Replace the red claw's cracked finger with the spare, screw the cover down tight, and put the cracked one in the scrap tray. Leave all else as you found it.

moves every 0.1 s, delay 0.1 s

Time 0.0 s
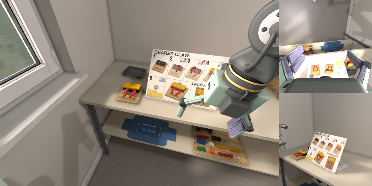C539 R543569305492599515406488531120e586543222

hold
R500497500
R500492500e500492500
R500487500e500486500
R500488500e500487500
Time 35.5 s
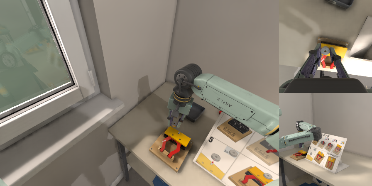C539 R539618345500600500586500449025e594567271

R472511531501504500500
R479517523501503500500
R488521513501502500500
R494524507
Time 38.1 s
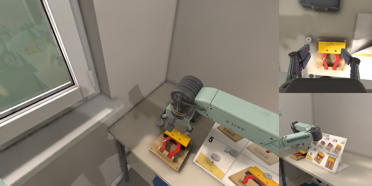C539 R541615334511596527577509437101e596565252

R507498488
hold
hold
hold
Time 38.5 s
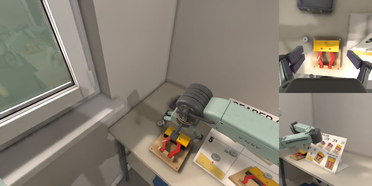C539 R542614330512595530576510436120e597565247

R501504502496500501500
R501509504492500503500
R501513505489500505500
R502515505487500505500
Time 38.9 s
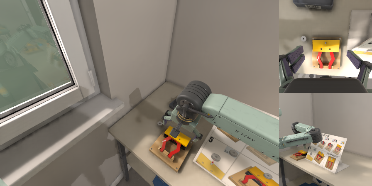C539 R543617332509597522576507435120e597565250

R502515505487500505500
R501516505488499505500
R501516503491499503500
R501516502495500502500
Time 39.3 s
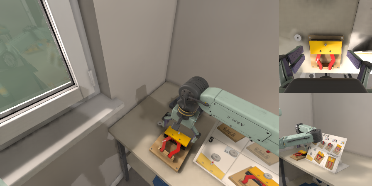C539 R544624334501600503576501435120e596568258

R500515501
R500514500500500500500
R500509500
hold
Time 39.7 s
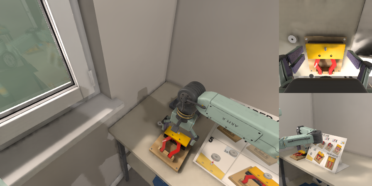C539 R544631334500600500576500435120e596571261

hold
R500500500500500500460
R500500500500500500460
R500500500500500500460
R500500500500500500460
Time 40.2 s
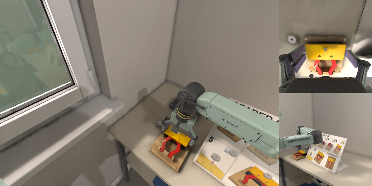C539 R544631334500600500576500435111e597571261

R500500500500500500460
R500500500500500500490
R500500500500500500490
R500500500500500500490
